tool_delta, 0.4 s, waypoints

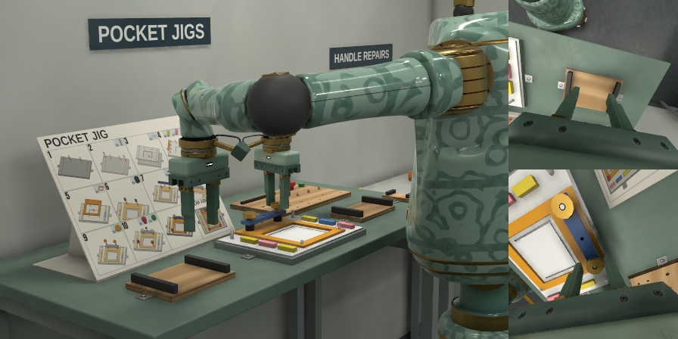R 46 410 1737, 1 100 -1, -62 1 78, 39. L -102 353 1356, 0 100 0, -63 0 -78, 50. Base. Camera 479, 0 19 98, 100 2 0

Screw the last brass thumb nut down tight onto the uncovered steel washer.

R500500500500500501500 L500500500 B501499500
